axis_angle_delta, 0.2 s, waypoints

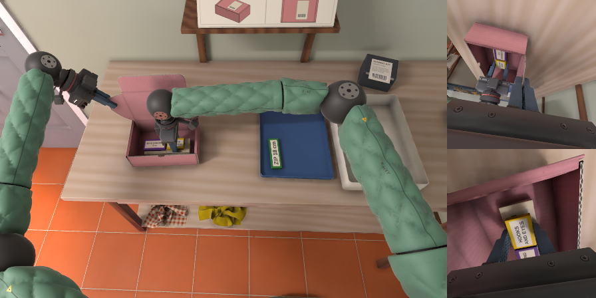R 806 170 34, 0 0 -100, -95 31 0, 42. L 936 323 167, -20 -61 -76, 95 -30 0, 2. Base. Camera 245 154 856, 50 -14 -86, -33 -94 -3

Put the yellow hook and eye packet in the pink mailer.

right position: 0.0 0.0 -0.1; rotation: -0.89 0.33 -0.31 0.1; gripper: 7.6
left position: 0.0 0.0 -0.1; rotation: 0.09 0.99 0.14 0.4; gripper: 0.0
base: 0.0 0.0 -0.1
